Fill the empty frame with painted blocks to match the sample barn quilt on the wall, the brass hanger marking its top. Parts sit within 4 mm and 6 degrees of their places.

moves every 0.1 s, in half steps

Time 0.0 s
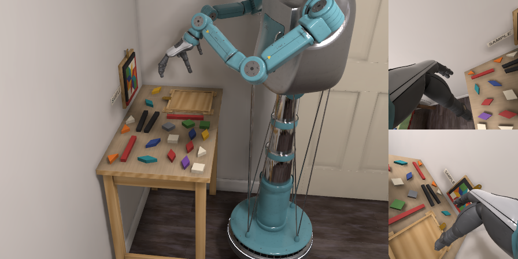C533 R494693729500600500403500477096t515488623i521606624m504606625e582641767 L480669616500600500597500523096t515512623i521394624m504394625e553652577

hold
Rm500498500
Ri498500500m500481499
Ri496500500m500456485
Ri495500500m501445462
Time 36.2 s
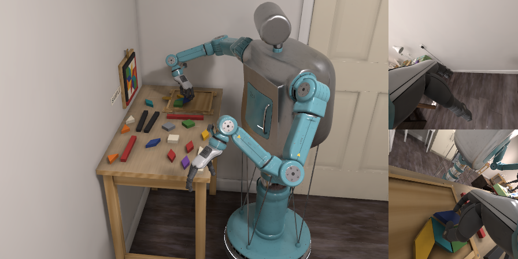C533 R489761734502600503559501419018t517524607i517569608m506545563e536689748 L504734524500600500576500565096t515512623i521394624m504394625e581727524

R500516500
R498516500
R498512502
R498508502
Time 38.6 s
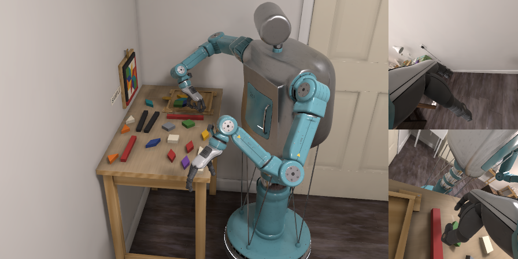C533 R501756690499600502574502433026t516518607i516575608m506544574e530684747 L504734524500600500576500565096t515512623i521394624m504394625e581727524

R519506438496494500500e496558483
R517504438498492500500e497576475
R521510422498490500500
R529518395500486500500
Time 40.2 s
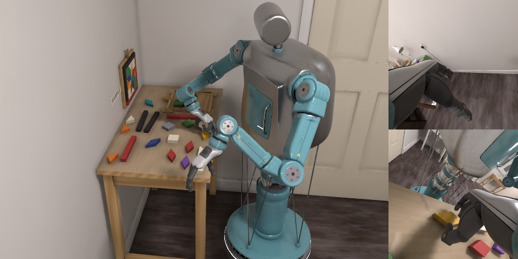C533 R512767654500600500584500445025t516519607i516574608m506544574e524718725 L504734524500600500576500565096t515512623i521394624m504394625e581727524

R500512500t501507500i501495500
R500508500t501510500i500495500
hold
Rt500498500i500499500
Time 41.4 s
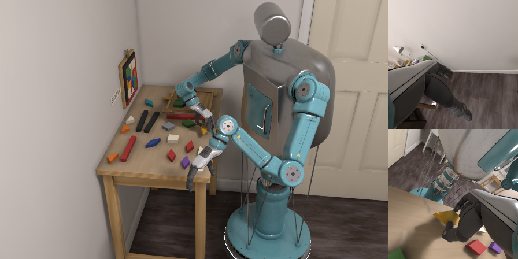C533 R511760658500600501585500447018t517523607i517569608m506544568e523715728 L504734524500600500576500565096t515512623i521394624m504394625e581727524

R485466577502486498500
R481480607502482498500i502489496m500500497
R477492626502480498500
R476498636502478498500
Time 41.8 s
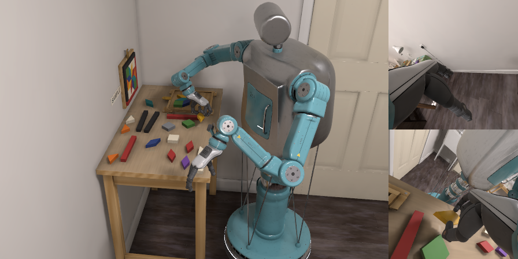C533 R507756682501600502591500459018t518524607i517569608m506544564e525699740 L504734524500600500576500565096t515512623i521394624m504394625e581727524

R476500636500478500500t500511496m500501498
R476502638500476500500
R474502636502476500500
R474506632502478500500
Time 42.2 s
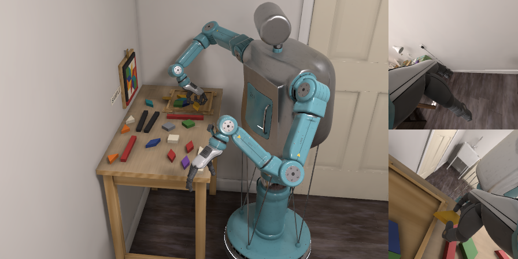C533 R501757712500600502597500475018t517524607i517569608m506545563e524671745 L504734524500600500576500565096t515512623i521394624m504394625e581727524

R475508626502478500500
R482510605500482500500
R487510575500486500500
R493510545502492500500
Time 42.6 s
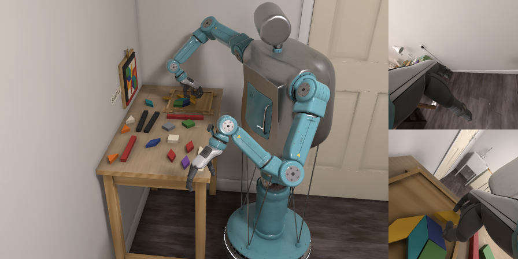C533 R497759732500600502599500486018t517524607i517569608m506545563e522664744 L504734524500600500576500565096t515512623i521394624m504394625e581727524

R497510522502496500500
R501506508
hold
R500500500
hold
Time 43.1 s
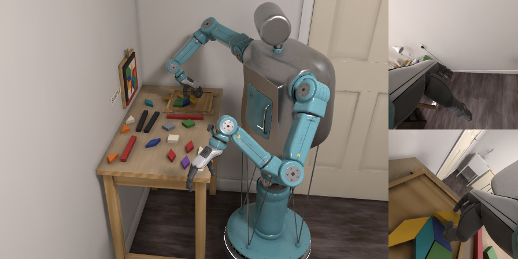C533 R497760734500600502599500487018t517524607i517569608m506545563e522666744 L504734524500600500576500565096t515512623i521394624m504394625e581727524

hold
R502506496502498496500
R502510496505496495500
R502514498
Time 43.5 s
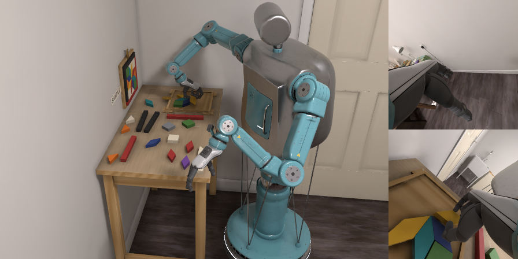C533 R498761733502600504599498489018t517524607i517569608m506545563e524670745 L504734524500600500576500565096t515512623i521394624m504394625e581727524

R502516500
R500516500
R498514502t500508497i501492496
R498510502t500503499i500497499
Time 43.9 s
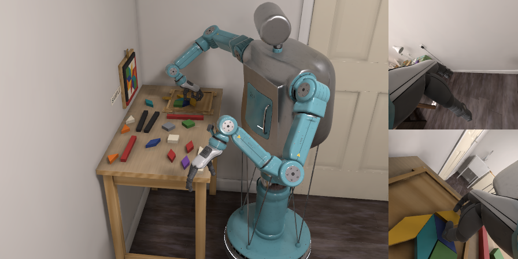C533 R498764733503600504599498489018t517524607i517569608m506545563e525676746 L504734524500600500576500565096t515512623i521394624m504394625e581727524

R498506500t500499500i500501500
Rt500498500
Rt500497500i500502500
Ri500504500m500499503
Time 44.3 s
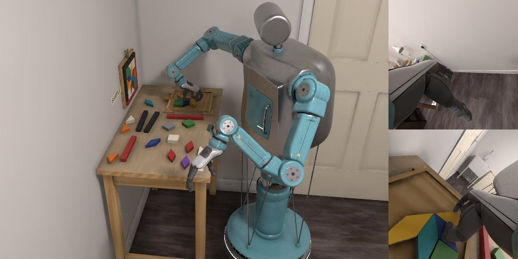C533 R497765733502600505599498489021t517521607i517570608m506545563e526678746 L504734524500600500576500565096t515512623i521394624m504394625e581727524

Rt500499500m500499506
Ri500502499
R500492502m500500506
R500482500t499498499i499502499m500500506
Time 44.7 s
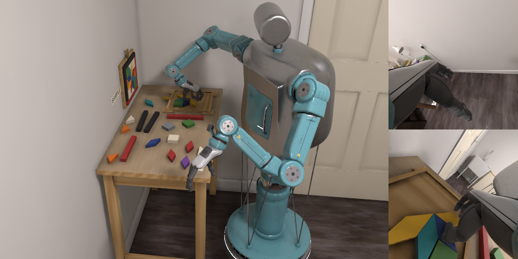C533 R497764734502600505599498489023t517521607i517573608m506544570e526677746 L504734524500600500576500565096t515512623i521394624m504394625e581727524

R499472488498502500500i499503500
R499468474496504502500t499498500e477440491
R498470451496508502500m500500501e481454492
R497476427496510502500e496496498
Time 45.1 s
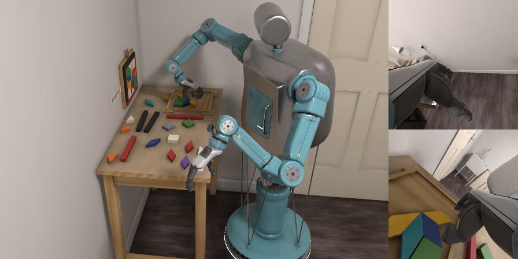C533 R497757725502600502599499484026t516519607i516575608m506544574e522667744 L504734524500600500576500565096t515512623i521394624m504394625e581727524

R497486405496512502500e527576513
R495496393496514503500e535632508
R494500382498516504500
R491500370498518502500
